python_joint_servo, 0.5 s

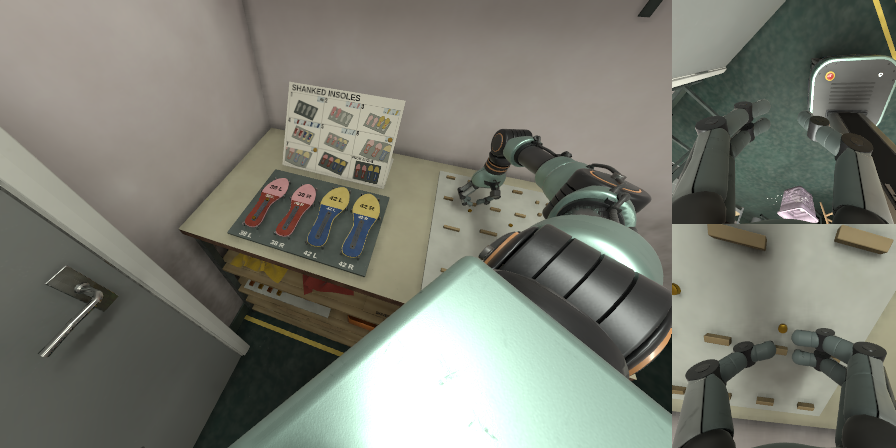R joints -5 72 50 79 -75 -88, 309 -757 882, 0 0 -100, 66 75 0, 15, tips 0 -17 129, 12 15 131, -12 15 131. L joints -38 9 128 0 -92 89, 207 290 774, -3 13 -99, -11 -99 -12, 30, tips 0 24 145, 12 -23 147, -12 -23 147. Torso joints 758. Base. Head -36 52. Camera 112 -46 1512, 50 -36 -79, -59 -81 0
right.servo_j([-0.085, 1.256, 0.877, 1.380, -1.306, -1.537])
right.gripper.move(0.015)
right.move_thumb(0.000, -0.017, 0.129)
right.move_index(0.012, 0.015, 0.131)
right.move_middle(-0.012, 0.015, 0.131)
left.servo_j([-0.664, 0.158, 2.231, 0.002, -1.599, 1.560])
left.gripper.move(0.030)
left.move_thumb(0.000, 0.024, 0.145)
left.move_index(0.012, -0.023, 0.147)
left.move_middle(-0.012, -0.023, 0.147)
torso.move(0.758)
base.move(0.000, 0.000, 0.000)
head.move(-0.630, 0.908)

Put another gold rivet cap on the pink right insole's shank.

right.servo_j([0.005, 1.173, 0.799, 1.277, -1.294, -1.595])
right.move_index(0.012, 0.015, 0.130)
left.move_index(0.012, -0.023, 0.146)
left.move_middle(-0.012, -0.023, 0.146)
